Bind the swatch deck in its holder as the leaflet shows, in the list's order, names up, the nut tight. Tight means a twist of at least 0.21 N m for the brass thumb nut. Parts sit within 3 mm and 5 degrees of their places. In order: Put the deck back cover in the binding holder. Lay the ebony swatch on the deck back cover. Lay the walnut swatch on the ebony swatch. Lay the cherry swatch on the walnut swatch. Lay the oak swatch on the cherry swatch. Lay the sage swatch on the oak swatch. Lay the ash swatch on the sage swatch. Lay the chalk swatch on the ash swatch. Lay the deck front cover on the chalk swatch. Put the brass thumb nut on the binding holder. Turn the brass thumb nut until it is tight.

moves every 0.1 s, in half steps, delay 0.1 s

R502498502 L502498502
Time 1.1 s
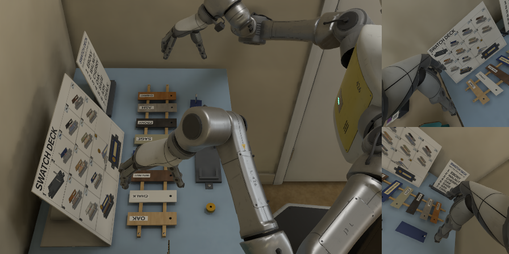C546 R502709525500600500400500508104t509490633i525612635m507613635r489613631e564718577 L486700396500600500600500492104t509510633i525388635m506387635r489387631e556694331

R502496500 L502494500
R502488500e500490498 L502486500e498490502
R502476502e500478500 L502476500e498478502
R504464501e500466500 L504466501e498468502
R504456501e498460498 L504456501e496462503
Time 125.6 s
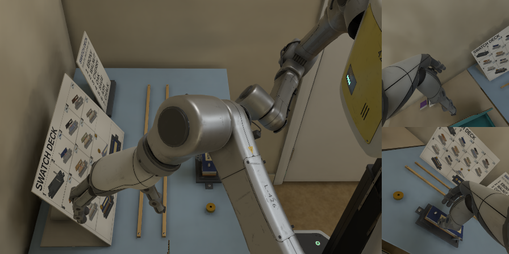C546 R523747449498600500400498492043t514521634i525581635m507581635r489544571e593714526 L478650346500600500600500503104t509510633i525388635m506387635r489387631e555644289

R508508395500488498500t500504500i500498500
R509510399500488498500t500501500i500499500m500499500
R510518405500488498500m500499500e469514426
R509526421500490498500e476508443
R506532452500494500500e488504468
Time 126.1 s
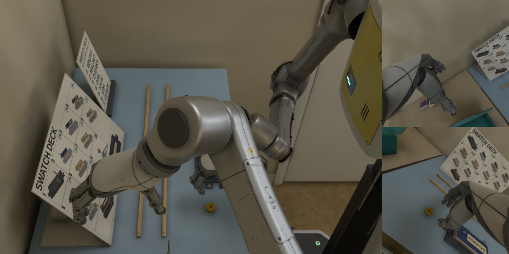C546 R524752423500600501402500482041t514522634i526580635m507580635r489544571e585719506 L478650346500600500600500503104t509510633i525388635m506387635r489387631e555643288

R503532481498496500500
R503518495
hold
hold
hold
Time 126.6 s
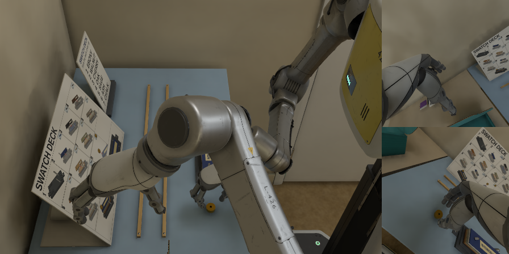C546 R524756420500600500402500480041t514522634i526580635m507579635r489544571e585719504 L478650346500600500600500503104t509510633i525388635m506387635r489387631e555644289

R501518504
R501536504t500501500i500498500m500498500
R503540504t501505500i500495500m500495500
R503534504t501508500i500492500m500491500
R503520504t502510500i500490500m500495500
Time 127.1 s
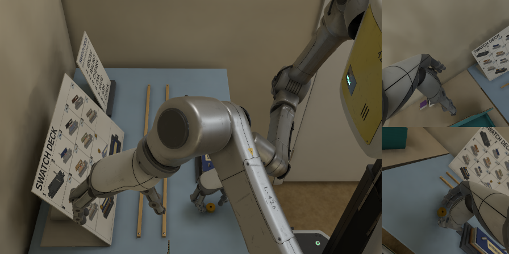C546 R524764420500600500402500480033t515526634i526575635m507574635r489544571e587720505 L478650346500600500600500503104t509510633i525388635m506387635r489387631e555644288

Rt501504500i500495500m500495500
Rt501503500i500496500m500496500
Rt500500499i500499500m500499500
Rt500505499i499497499m500498499r500500498
Rt501508498i499496499m500497498r500500497
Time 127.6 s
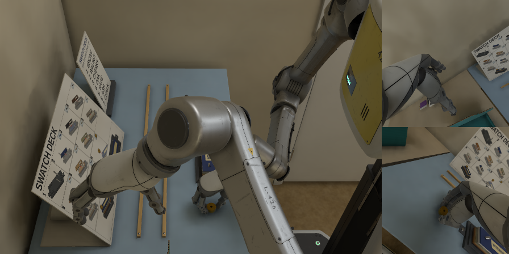C546 R524765420500600500402500480023t515531634i526570636m507570635r489544571e588720505 L478650346500600500600500503104t509510633i525388635m506387635r489387631e555644288

Rt501509498i499495498r500500497
Rt500509498i500494499m500496499r500500497
Rt500509498m500496499r500500497
Rt500509498r500500497
Rt500510498r500500497
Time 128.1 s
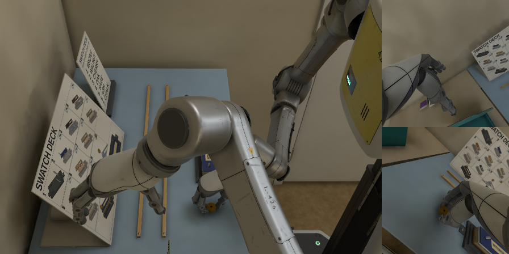C546 R524765420500600500402500480021t516532634i526569636m507569635r489544566e588720505 L478650346500600500600500503104t509510633i525388635m506387635r489387631e555644288

R502498502t500510497i499494498r500501497
R502486502t500509497r500501497
R502464502t500509497r500501497
R503452504500486500500t500509498r500501498e472488517
R501454506500464500500t500510498e451476545
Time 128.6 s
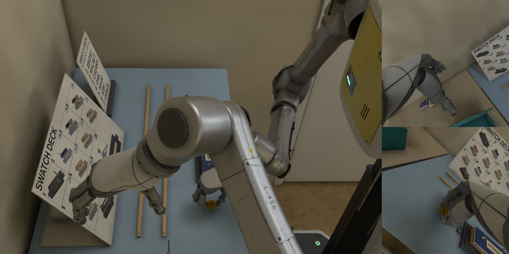C546 R524759420500600500403500476020t516532633i526568635m507569635r489545561e586719506 L478650346500600500600500503104t509510633i525388635m506387635r489387631e555644288

R500460510500448500500t501511497m500495498r500502499e440464563
R499464516500444500500t501513497i499493498e437454570
R499470520500442500500t501513497m500494498e435444572
R500474524500442498500t501513497i498493498e434436574
R501476528500442498500t501513496e431426573
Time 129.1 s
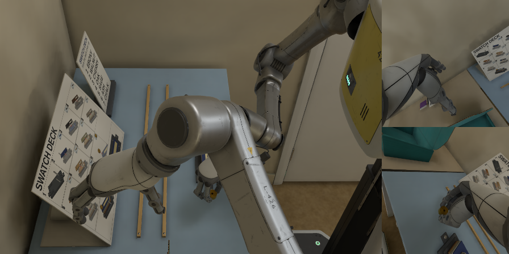C546 R524751424499600501426500433020t516532634i526568635m507568635r489547560e571707524 L478650346500600500600500503104t509510633i525388635m506387635r489387631e555644288

R499480531498442498500t501513496
R498484535498442498500t501513496
R498488537500442498500t501513497
R498492537500444498500t501513497
R498494535500444498500t501513497
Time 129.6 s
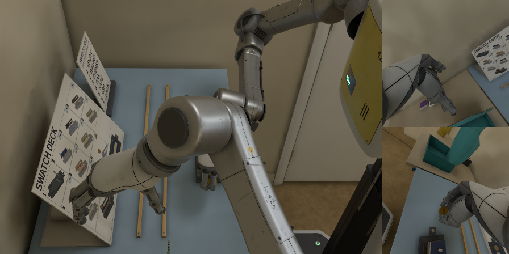C546 R524747432499600500470500405020t516532634i525568635m507568635r489547560e555685540 L478650346500600500600500503104t509510633i525388635m506387635r489387631e555644288

R498494535500442498500t501513496
R496494537500442498500t501513496
R496494537500444498500t501513496m499495498
R496492537500444498500t500513497
R496494537502442498500t500513497
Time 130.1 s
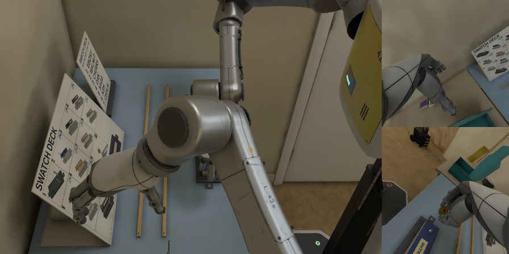C546 R523746441499600500522500402020t516532634i525568635m506568635r489547560e537658541 L478650346500600500600500503104t509510633i525388635m506387635r489387631e555644288

R496496535502442498500t500513497
R498496533502444498500t500513496
R500496535502444498500t500513496
R501502532500446498500t500512496
R500512524500450498500t500512497
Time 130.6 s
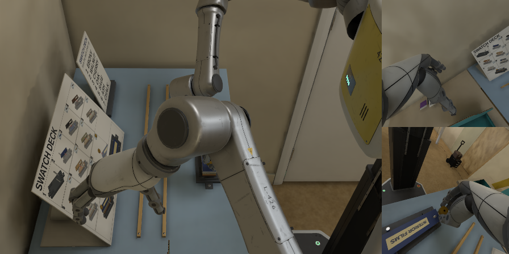C546 R523746450499600499567500426020t516532634i525568635m506568635r489547560e529648535 L478650346500600500600500503104t509510633i525388635m506387635r489387631e555643288

R501514516502464500500t500513496
R499508508502484500500t500513496
Rt500513496
Rt500513497
Rt500513497
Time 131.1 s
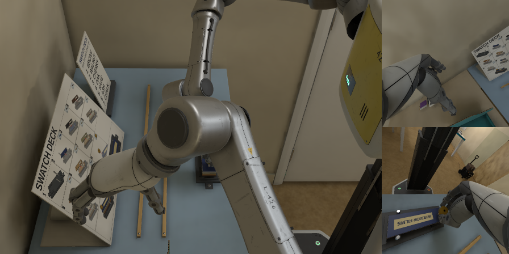C546 R522748452500600500578500438020t516532634i525569635m506568635r489547560e527649532 L478650346500600500600500503104t509510633i525388635m506387635r489387631e555643288

Rt500513497
Rt500513496
Rt499513496
Rt499512496
R502502502502500500500t499512496
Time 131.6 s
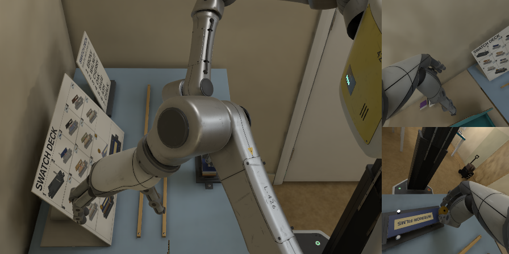C546 R522748452500600500578500437020t516532634i525568635m506568635r489547560e527649532 L478650346500600500600500503104t509510633i525388635m506387635r489387631e555643288

R500508502504500499500t499513496
R500510502t499513496
R500506502t499513497
R502504502t499513497
R502504500t499513497
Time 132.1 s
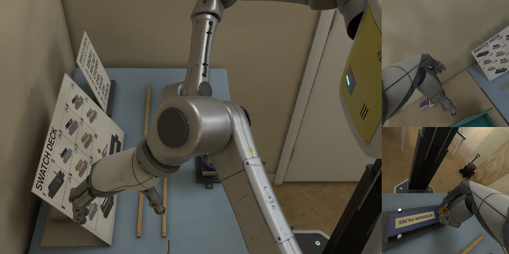C546 R522751452501600501578500437020t516532634i525568635m506568635r489547560e527651531 L478650346500600500600500503104t509510633i525388635m506387635r489387631e555643288

R502504500t499513496
R502504500t499513496
Rt499513496
R504502501t499513496
Rt498513496
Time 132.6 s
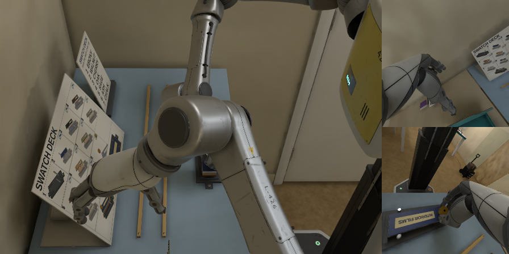C546 R522751452500600501578501437020t516532634i525568635m506568635r489547560e527651531 L478650346500600500600500503104t509510633i525388635m506387635r489387631e555644288

R503504504t498513496
Rt498513497
R502502502t498513497
Rt498513497
R502504500t498513496m501496499
